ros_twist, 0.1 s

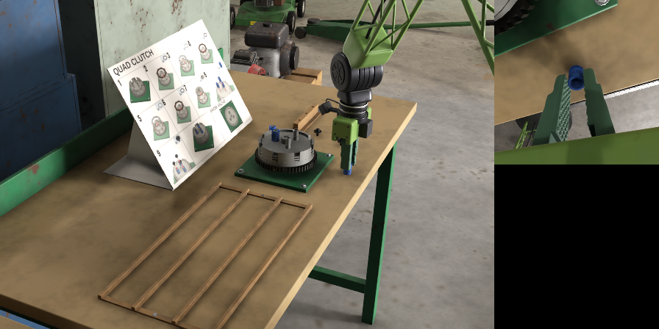R 821 -105 15, 0 0 -100, 46 -89 0, 18. Base. Camera -248 809 765, 76 -45 -47, -51 -86 1

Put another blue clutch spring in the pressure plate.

twist: {linear: {x: -0.004, y: 0.002, z: 0.155}, angular: {x: 0.00, y: 0.00, z: 0.00}}
gripper: {position: 0.012}
cmd_vel: {linear: {x: 0.000, y: 0.000}, angular: {z: 0.00}}
